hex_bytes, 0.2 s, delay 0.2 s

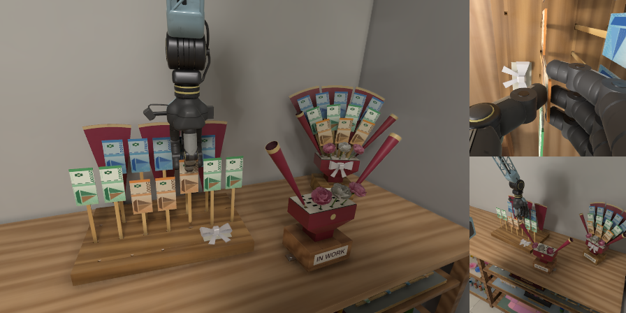R -118 244 642, -3 99 10, -29 -11 95, 0, tips 0 -11 175, 30 7 177, 0 9 178, -30 8 178. Base. Camera 490, 1 33 94, 100 -3 0

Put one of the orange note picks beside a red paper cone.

7FA8077CC800800800FFF800800800800800800800800800800800800800800800
